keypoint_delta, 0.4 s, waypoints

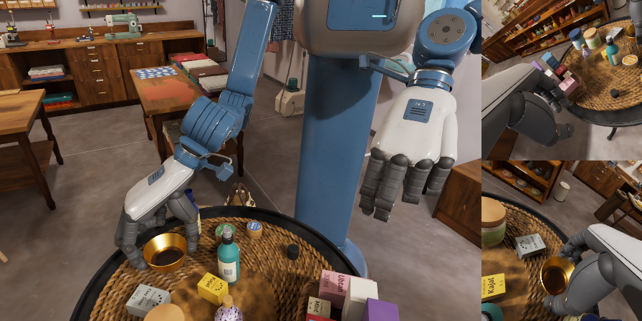R -163 469 434, 4 100 -7, -95 1 -32, 77, tips 22 15 177, 33 114 178, 9 111 178, -14 57 94, -30 55 85. L 240 337 424, 0 100 0, 53 0 85, 32, tips 21 -40 177, 34 -93 178, 9 -93 177, -14 -57 94, -30 -55 84. Camera 1536, -1 51 86, 100 2 0

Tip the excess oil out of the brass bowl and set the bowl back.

R500500500496500499504500501t500501500i500493500m500501499r499500500l500500501 L500500500503500504498500496t500500500i500500500m500500500r500500499l500500500
